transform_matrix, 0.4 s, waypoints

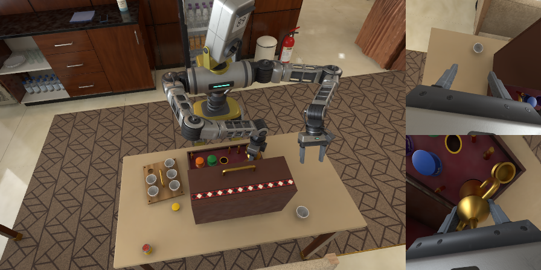R 340 118 148, 0 0 -100, -78 62 0, 64. L 474 315 259, 48 -4 -87, -9 -100 0, 70. Base. Camera 950 -186 1105, -64 6 -77, 16 99 -5
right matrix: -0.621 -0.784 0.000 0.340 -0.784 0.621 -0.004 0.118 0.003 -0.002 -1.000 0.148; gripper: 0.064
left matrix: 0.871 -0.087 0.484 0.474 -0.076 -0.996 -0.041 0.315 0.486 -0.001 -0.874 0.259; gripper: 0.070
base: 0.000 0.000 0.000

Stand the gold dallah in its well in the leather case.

right matrix: -0.621 -0.784 -0.001 0.340 -0.784 0.621 -0.003 0.118 0.003 -0.002 -1.000 0.124; gripper: 0.054
left matrix: 0.871 -0.087 0.484 0.474 -0.076 -0.996 -0.041 0.314 0.486 -0.001 -0.874 0.259
